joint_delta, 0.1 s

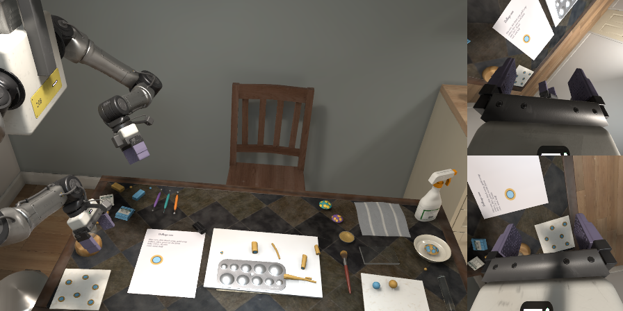R joints 53 69 -109 140 7 -77 -85, 301 -307 971, 49 -14 -86, -9 -99 11, 94. L joints 47 21 -81 130 -160 85 138, 362 -47 1071, 48 -43 -77, 50 -58 64, 94. Torso joints 583. Base. Camera 721 -1174 1946, -3 80 -60, 100 6 2

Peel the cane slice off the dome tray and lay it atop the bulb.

done
